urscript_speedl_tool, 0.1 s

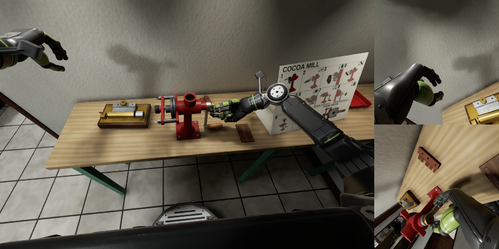R 111 443 398, -99 -1 -11, -4 97 25, 46, tips 6 15 124, 24 76 126, 6 76 125, -10 40 66, -21 39 59. L -375 243 405, -4 89 46, 9 46 -88, 20, tips 15 -29 124, 24 -64 125, 6 -64 125, -10 -40 66, -21 -39 60. Base. Head -5 54. Camera 585, 0 81 59, 100 0 0

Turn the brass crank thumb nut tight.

speedl(in_tool([0.066, 0.012, -0.003, 0.00, 0.00, 0.00]), a=5) # right
rq_move(137) # right
set_thumb([0.026, 0.003, 0.003]) # right
set_index([0.000, 0.000, 0.000]) # right
set_middle([0.000, 0.000, 0.000]) # right
set_ring([0.000, 0.000, 0.000]) # right
set_little([0.000, 0.000, 0.000]) # right
speedl(in_tool([0.002, 0.003, -0.005, 0.00, 0.00, 0.00]), a=5) # left
rq_move(202) # left
set_thumb([0.000, 0.000, 0.000]) # left
set_index([0.000, 0.000, 0.000]) # left
set_middle([0.000, 0.000, 0.000]) # left
set_ring([0.000, 0.000, 0.000]) # left
set_little([0.000, 0.000, 0.000]) # left
set_base([0.000, 0.000, 0.00])
set_head([0.00, 0.00])
